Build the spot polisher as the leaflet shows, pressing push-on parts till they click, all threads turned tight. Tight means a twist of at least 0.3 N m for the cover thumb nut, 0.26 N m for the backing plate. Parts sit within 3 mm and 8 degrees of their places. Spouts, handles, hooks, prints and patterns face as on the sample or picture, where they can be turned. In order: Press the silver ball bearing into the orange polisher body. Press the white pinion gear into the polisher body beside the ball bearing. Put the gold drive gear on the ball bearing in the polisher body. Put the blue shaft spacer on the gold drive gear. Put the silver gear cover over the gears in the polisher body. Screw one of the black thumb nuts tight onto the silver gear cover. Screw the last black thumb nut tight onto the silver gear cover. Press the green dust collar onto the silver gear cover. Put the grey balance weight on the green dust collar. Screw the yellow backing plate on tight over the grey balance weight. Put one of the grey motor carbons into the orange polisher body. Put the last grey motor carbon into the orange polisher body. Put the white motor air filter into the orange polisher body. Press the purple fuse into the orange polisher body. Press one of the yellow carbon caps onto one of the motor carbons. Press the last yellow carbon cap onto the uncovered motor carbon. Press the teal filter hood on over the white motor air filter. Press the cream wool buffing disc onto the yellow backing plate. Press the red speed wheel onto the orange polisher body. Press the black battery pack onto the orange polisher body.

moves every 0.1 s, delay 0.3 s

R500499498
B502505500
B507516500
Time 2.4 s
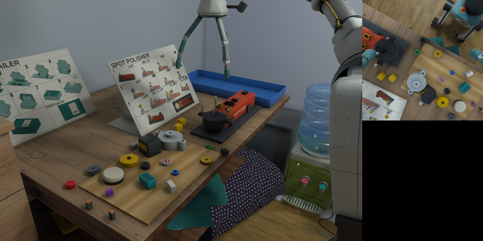C526 R521561466500600500440500420175t500404700i583548700m417548700e604503493

B513530500
B518543500
B521549500
B521548500
B518540500
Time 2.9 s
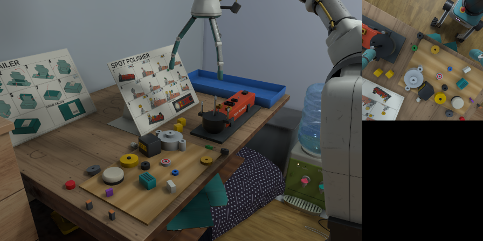C526 R514562463499600499441499420175t500404700i583548700m417548700e597503490

B513527500
B506511500
hold
hold
hold
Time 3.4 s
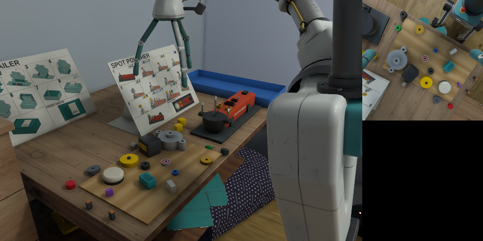C526 R491561448501600501441501420175t500404700i583548700m417548700e576503477

hold
hold
hold
hold
hold
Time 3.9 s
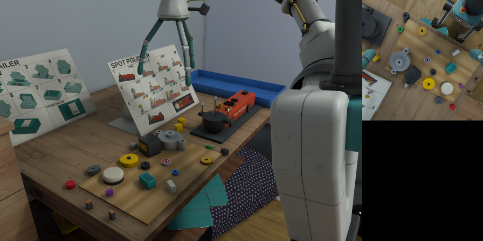C526 R494561451500600499440499420175t500404700i583548700m417548700e577504478

hold
hold
hold
R500500498
Re501498501
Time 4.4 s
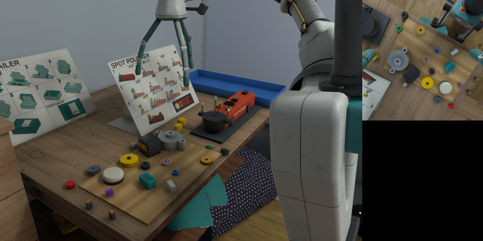C526 R493561450500600500440500420175t500404700i583548700m417548700e576503477

hold
R500499498e503491500
Re503490499
Re504487499
Re503487500
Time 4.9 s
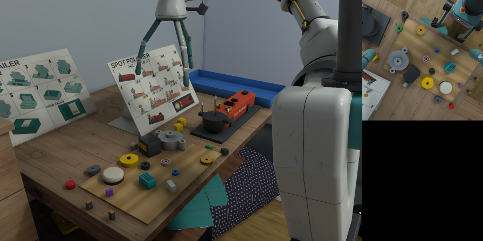C526 R493561450500600500440500420175t500404700i583548700m417548700e576502477

R500500499e504485500
Re503484499
Re503485500
Re503485500
R500499499e503484500
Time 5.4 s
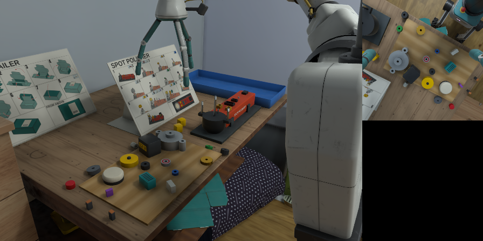C526 R493561450500600500441500420175t500404700i583548700m417548700e577496476

Re502484500
R500498498e502485500
Re502487500
Re502490501
Re502492501
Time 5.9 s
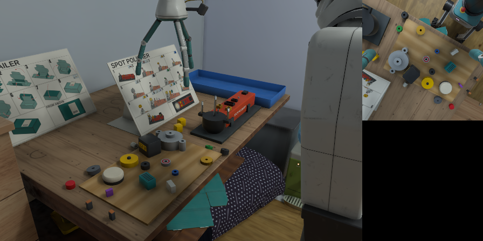C526 R493561450500600500441500420175t500404700i583548700m417548700e578488476

R501498499
R501498499e502497501
hold
hold
hold
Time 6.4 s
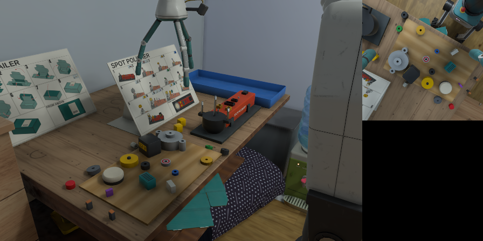C526 R493561450500600500441500420175t500404700i583548700m417548700e577482475

hold
hold
R500500498
R499504497500499500500e499506502
R497511497500497500500e497514505
R496518496501496499500e493521507
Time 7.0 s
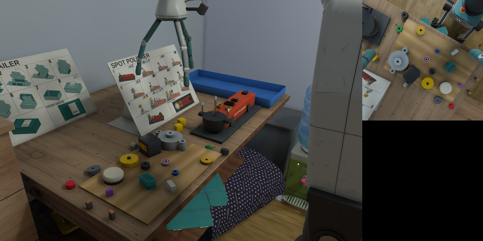C526 R493561450500600500440500420175t500404700i583548700m417548700e578482475

R495525496501495499500e490530509
R494530495501494499500e489536510
R493535494500493500500e490541510
R493537494500493500500e491543509
R494538494500494500500
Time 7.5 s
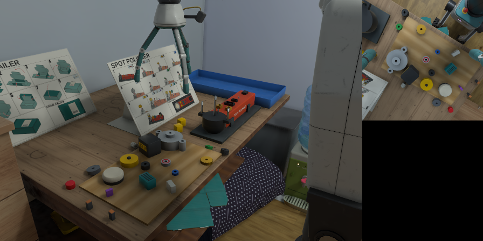C526 R491567449501600500444501417175t500404700i583548700m417548700e575488477

R495537495500495501500e495545506
R496534495500496501500e499546506
R498530496500497501500e500544504
R499524497500498501500e501533502
R499516497e501523501
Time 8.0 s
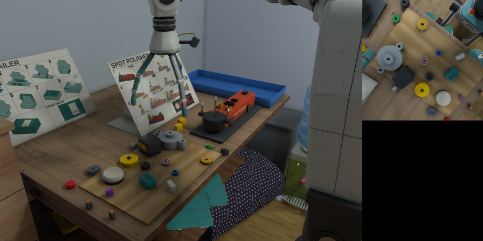C526 R488584448501600500452501412175t500404700i583548700m417548700e569505480

R500509497
hold
hold
hold
R500499499
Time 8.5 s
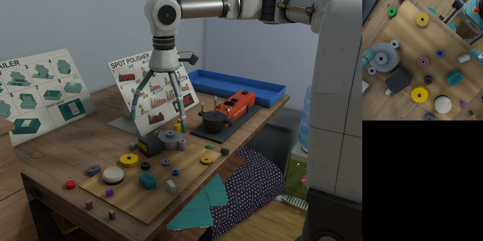C526 R488594447500600500455500411175t500404700i583548700m417548700e569519481

hold
R500498498
R500498497
hold
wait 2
R500504498t500501500i499499500m501499500
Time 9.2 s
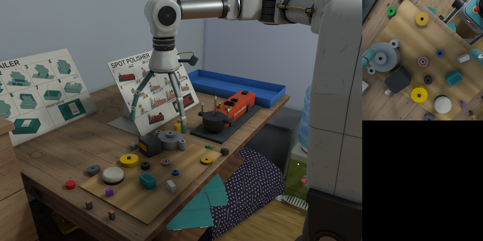C526 R487594446500600500455500411175t500404700i583548700m417548700e569519481

R500511498500499500500t500507500i494497500m506497500
R500518498t500512500i490494500m510494500
R500522499t500511500i490495500m510495500
R500526499t500511500i491495500m509495500
R500529498t500511500i491495500m509495500
R500530499t500511500i491494500m509494500
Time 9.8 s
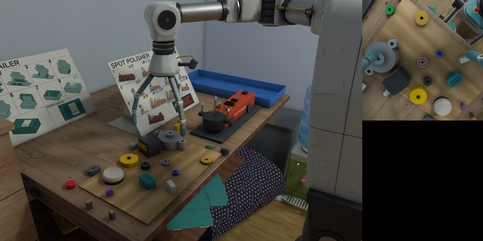C526 R487598446500600500456500410163t500412700i576544700m424544700e568520481

R501531498t500511500i491494500m509494500
R501531499t500511500i491494500m509494500
R500531498t500511500i490495500m510495500
R500527499t500511500i490495500m510495500
R500523498t500511500i490495500m510495500
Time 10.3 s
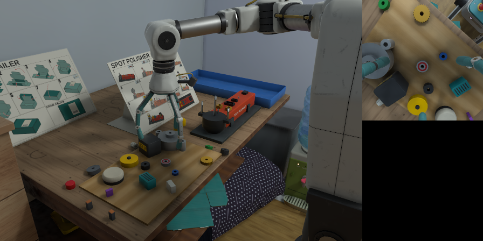C526 R487611446500600500456500410127t500431700i561535700m439535700e568526481

R500519498t500511500i490494500m510494500
R500515498t500512500i490494500m510494500
R500509499t500512500i490494500m510494500
Rt500512500i490494500m510494500
Rt500512500i489494500m511494500
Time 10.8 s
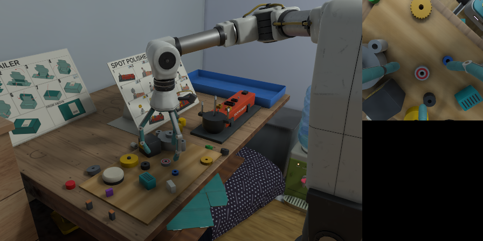C526 R487623446500600500456500410090t500450700i545526700m455526700e567532480

Rt500506500i489494500m511494500
Rt500506500i495497500m505497500
Rt500502499i499499499m501499499
R500502499t500509498i492495498m508495498
R500510499t500503499i496498499m504498499
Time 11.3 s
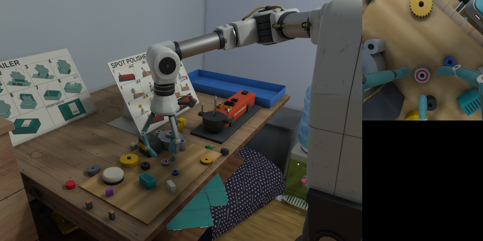C526 R487626446500600500456500410051t500469700i528516700m472516700e567533480

R500516499t500506499i492495498m508495498e500505499
R501518499t500496501i503502501m497502501
R501514499t500502501i499499501m501499501
R500509498i499499501m501499501
R500504498t500504500
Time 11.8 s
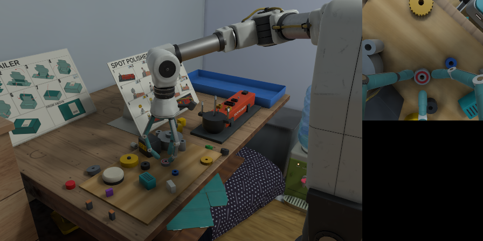C526 R487629446500600500456500410034t500476698i520512698m480512698e566534480

Rt500504500i497498500m503498500
Rt500504500i497498500m503498500
Rt500499500i497498500m499501500
Rt500502499i498499499m502499499
Rt500506498i493496498m508496498
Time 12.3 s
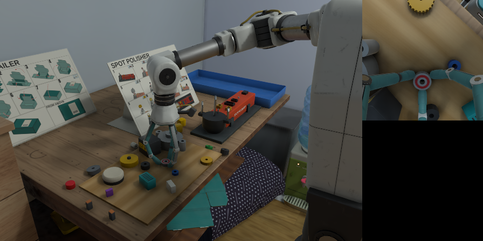C526 R487633446500600500456500410030t500479699i518510699m481511699e566536479

R500494499t500508498m509495498
R501483500i493496498
R505471505500497500500
R513462515500494500500
R522459527500490500500i493495498
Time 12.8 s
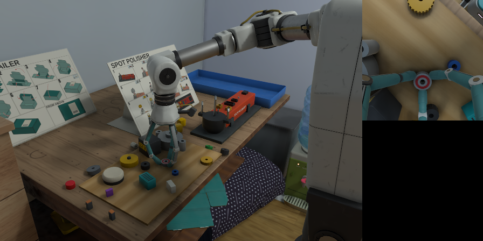C526 R487632446500600500456500410027t500480699i517510699m482510699e566536479

R529462537500487500500i492495497m508494497
R534467543500485500500t500507498i491494497m509494497
R536469545500483500500t500508498i490493496m511493496e549482505
R536469545500482500500i489493496
R536469545500481499500
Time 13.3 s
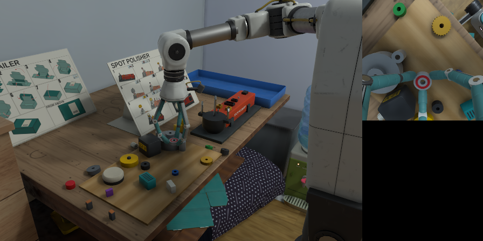C526 R495617456500600500468500405027t500481699i517510699m482510699e577529482

R536470545500481499500
R536470545501481500500
R536470545501482500500i491494497m510494497
R536470545501483500500i490493496m511493496
R535471545500484499500
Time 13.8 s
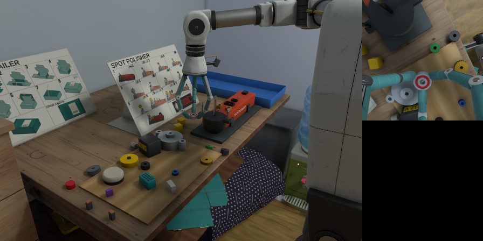C526 R511604477500600499495499400026t500481699i516509699m482510699e598522483

R535474544500486499500
R530483537500490499500t500507498i492495497m509494497
R520499524501494500500t500506499i494496498m507496498
R510510511501496500500
hold
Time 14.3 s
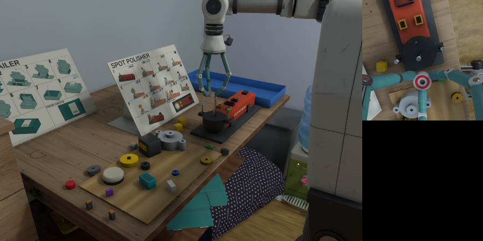C526 R529591499500600499520499402026t500480699i517509699m482510699e616519480

R501503500t500506498m507495498
hold
hold
R500501498
R500503499e500498500
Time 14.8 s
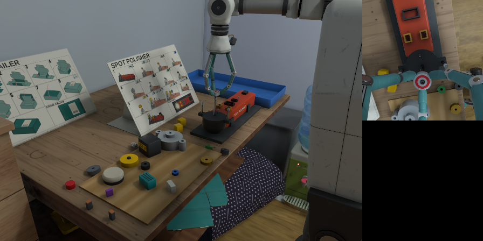C526 R531594502500600500524500403027t500480699i517509699m482510699e618520479

R500504499
R500503499
R500503498
R500502498
R500501498
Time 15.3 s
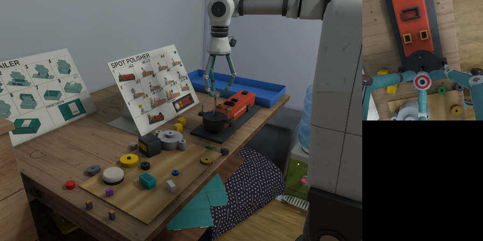C526 R531596502500600500524500403027t500480699i517509699m482510699e618519479

hold
hold
hold
R501508499t500507498i492494498m510494497
R501517499t500508498i491494497
R501526499
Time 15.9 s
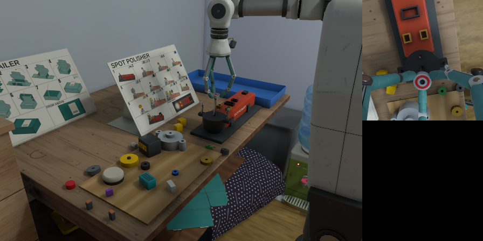C526 R531597502500600500524500403027t500480699i517509699m482510699e617519479

R500530499
R500529498i490493497m511493496
R500526498t500510497i489492496m512492495
R501519498i488492496m513492495
R500513499t500508498i491494497m509494497
